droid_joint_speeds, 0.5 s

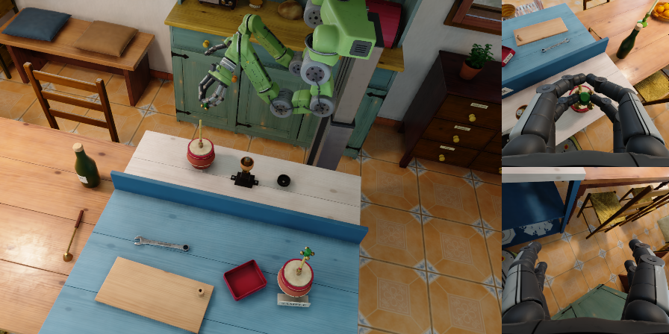R joints 6 -28 53 104 64 -115 64, 500 -133 193, 56 37 -74, 81 -45 38, 126, tips 18 -74 147, 18 74 147, -18 74 147, -18 -74 147. L joints -8 -22 78 89 79 143 -113, 484 306 341, 43 60 -67, 81 -58 0, 0, tips 18 7 146, 18 -6 146, -18 -17 146, -18 15 146. Torso joints 755. Base. Camera 273 1424 1363, 0 -63 -78, -99 -11 9

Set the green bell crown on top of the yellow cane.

[0.00, -0.02, 0.00, 0.02, 0.00, 0.00, 0.00, 0.00, 0.000, 0.000, 0.000, 0.000, 0.000, 0.000, 0.000, 0.000, 0.000, 0.000, 0.000, 0.000, 0.00, -0.02, 0.01, 0.02, -0.01, 0.01, -0.01, 1.00, 0.000, 0.000, 0.000, 0.000, 0.000, 0.000, 0.000, 0.000, 0.000, 0.000, 0.000, 0.000, 0.000, -0.017, 0.001, 0.001]
